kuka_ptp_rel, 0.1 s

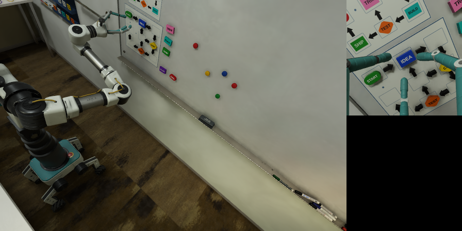R joints 86 18 -69 116 -7 -102 -141, 718 -23 1264, 99 -13 0, -6 -50 -86, 54, tips 0 -34 199, 29 16 199, -29 17 200. Torso joints 255. Base. Camera 22 -830 1819, 55 26 -79, 63 -76 19

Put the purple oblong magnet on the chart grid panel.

PTP_REL {A1 -1.76, A2 1.87, A3 -1.21, A4 -0.57, A5 -1.96, A6 0.91, A7 1.20}
GRIP(54.5)
